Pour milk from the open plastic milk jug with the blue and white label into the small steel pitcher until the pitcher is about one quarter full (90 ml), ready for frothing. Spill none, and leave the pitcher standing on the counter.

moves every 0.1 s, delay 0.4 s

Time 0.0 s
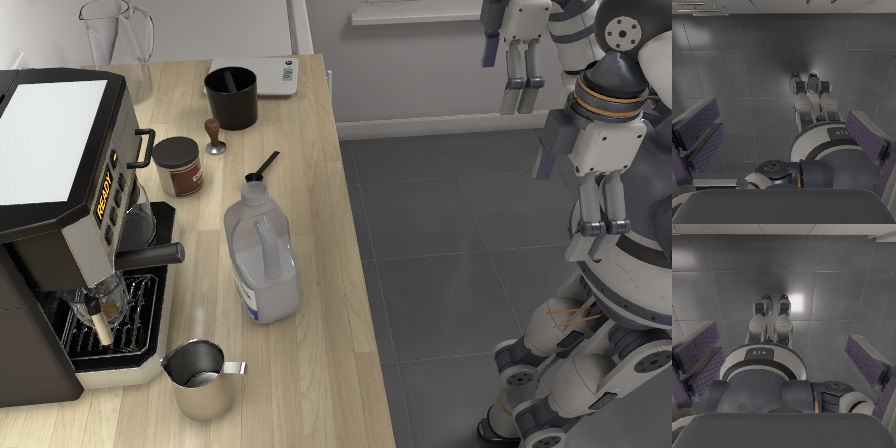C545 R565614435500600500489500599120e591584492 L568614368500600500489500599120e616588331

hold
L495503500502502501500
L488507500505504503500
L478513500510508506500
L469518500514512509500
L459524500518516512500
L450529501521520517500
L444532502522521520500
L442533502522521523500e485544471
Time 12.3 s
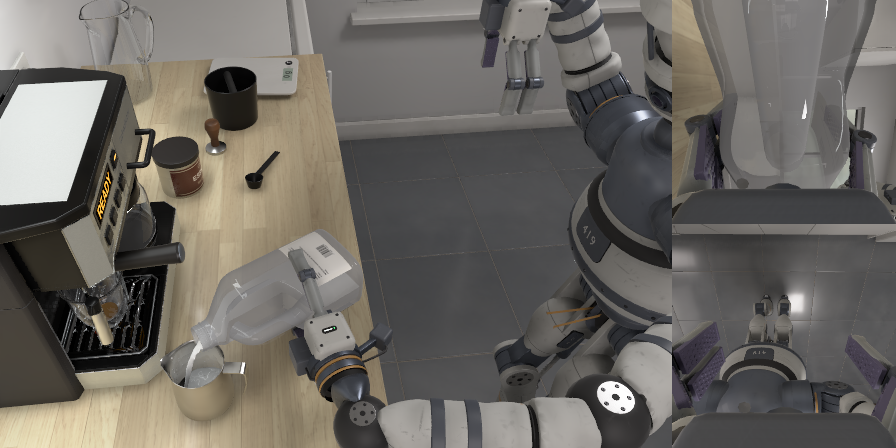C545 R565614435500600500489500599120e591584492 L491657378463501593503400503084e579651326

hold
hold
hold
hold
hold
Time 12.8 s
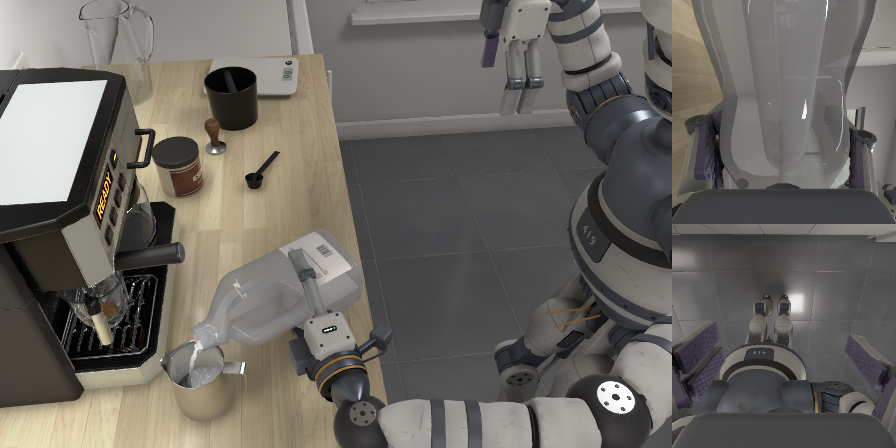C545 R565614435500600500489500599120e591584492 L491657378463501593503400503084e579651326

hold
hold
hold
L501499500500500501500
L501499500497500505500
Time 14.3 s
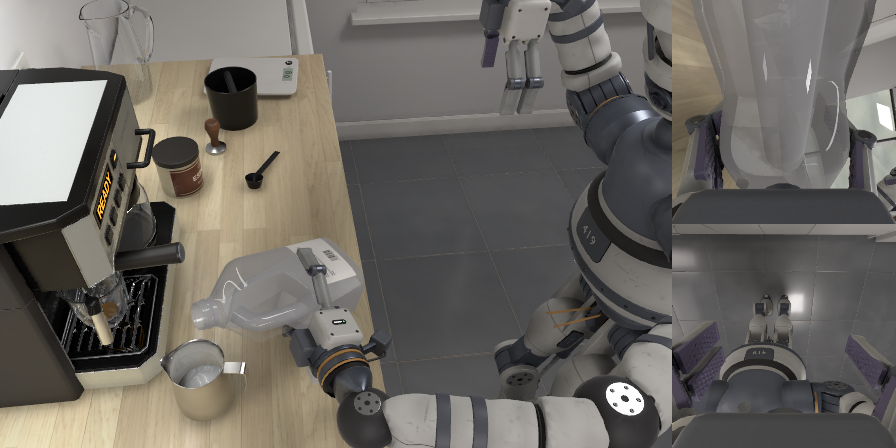C545 R565614435500600500489500599120e591584492 L491658378462509592528406521084e580649324

hold
hold
hold
hold
hold
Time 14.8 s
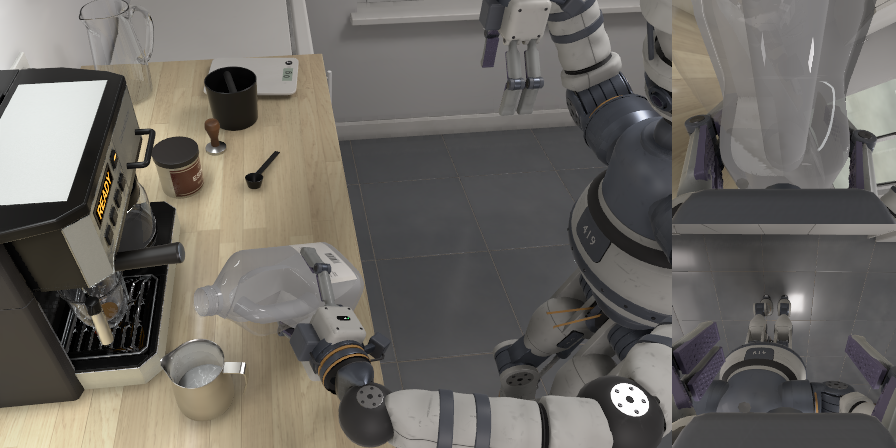C545 R565614435500600500489500599120e591584492 L491658378461512591537411527084e581648323

hold
hold
hold
hold
hold
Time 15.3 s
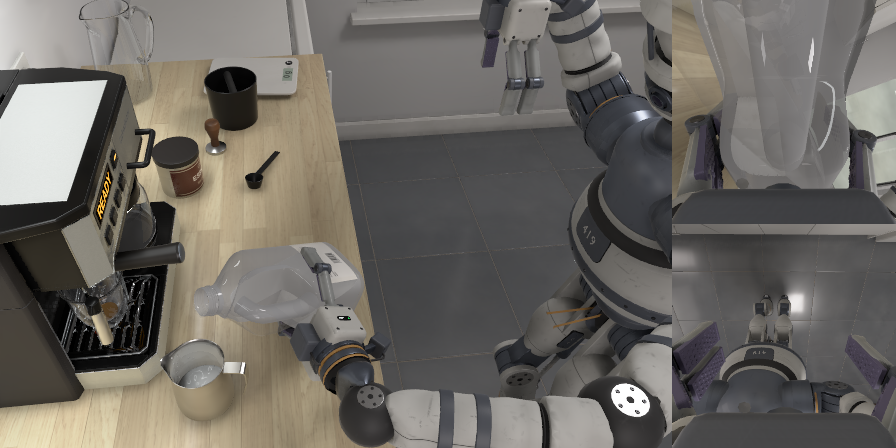C545 R565614435500600500489500599120e591584492 L491657378461512591537411527084e581648323

hold
hold
hold
hold
hold
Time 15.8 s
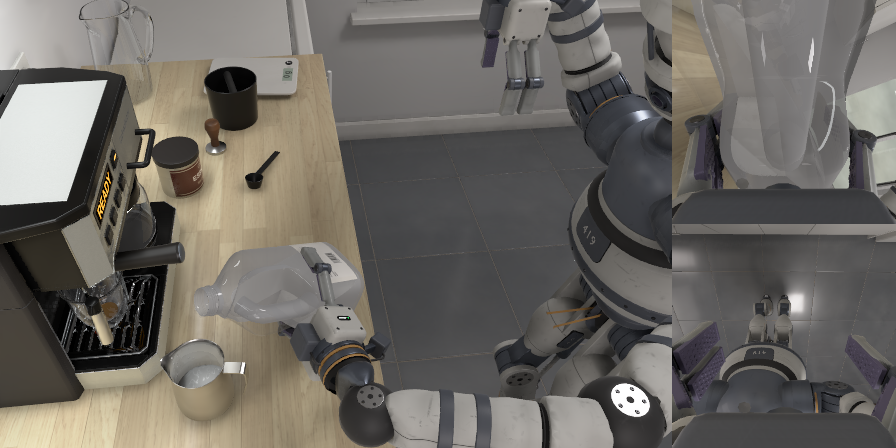C545 R565614435500600500489500599120e591584492 L491657378461512591537411527084e581648323

hold
hold
hold
hold
hold
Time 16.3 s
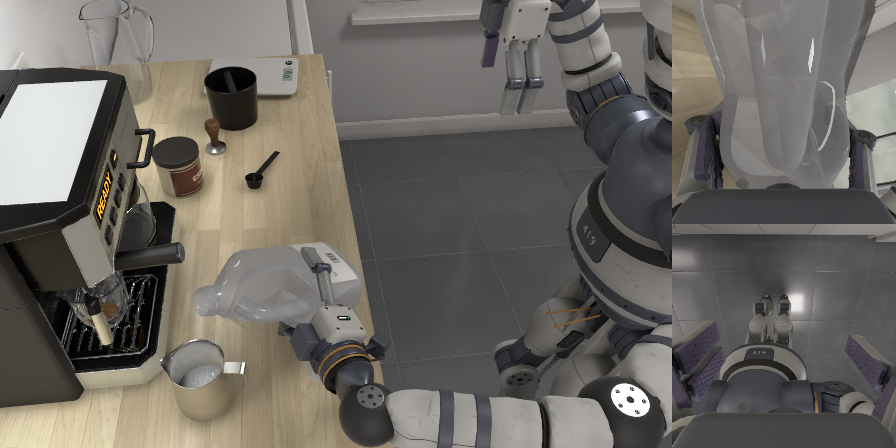C545 R565614435500600500489500599120e591584492 L491657378461512591537411527084e581648323

hold
hold
hold
hold
hold
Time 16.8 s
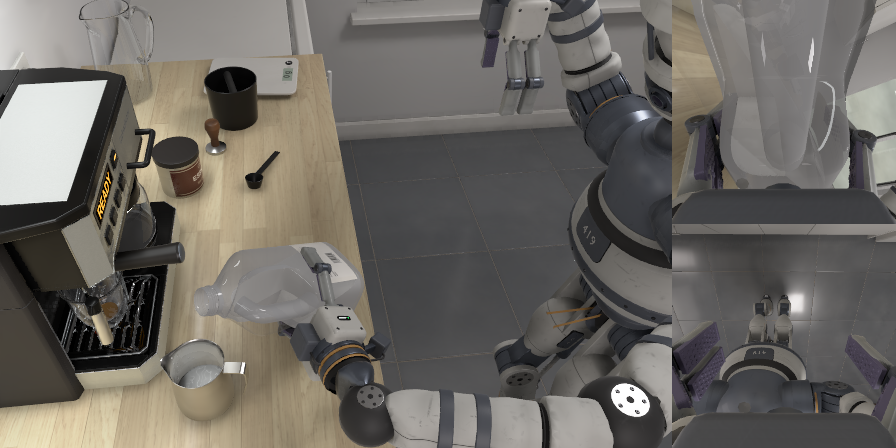C545 R565614435500600500489500599120e591584492 L491657378461512591537411527084e581648323

hold
hold
hold
hold
hold
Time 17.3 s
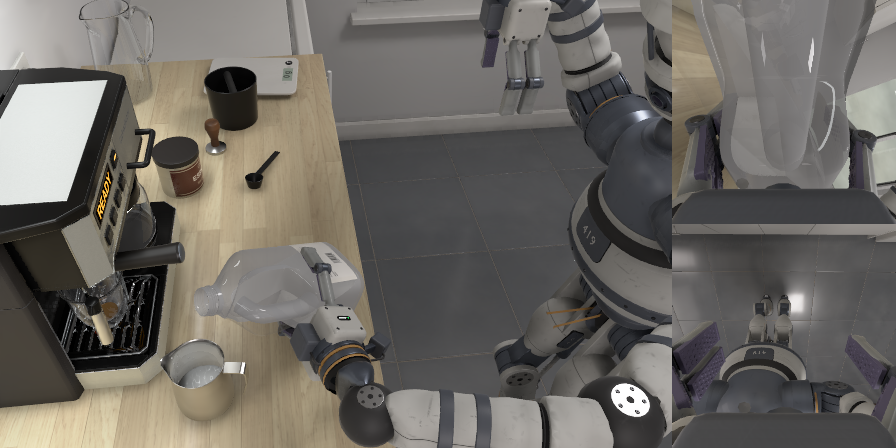C545 R565614435500600500489500599120e591584492 L491657378461512591537411527084e581648323

hold
hold
hold
hold
hold
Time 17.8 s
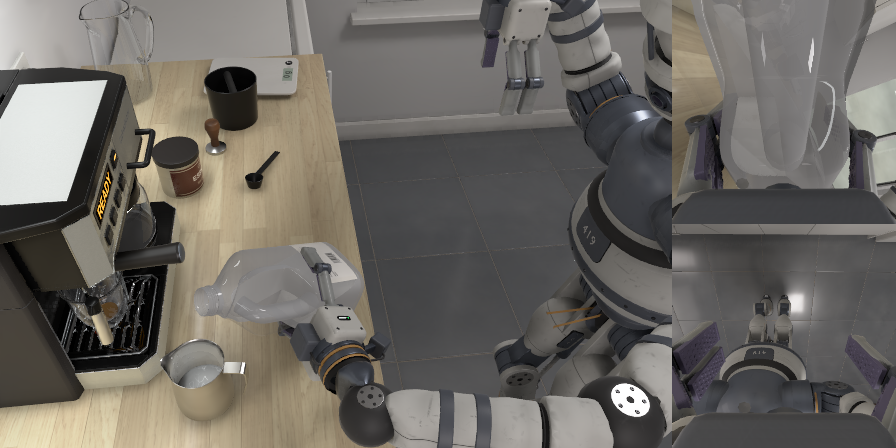C545 R565614435500600500489500599120e591584492 L491657378461512591537411527084e581648323

hold
hold
hold
hold
hold
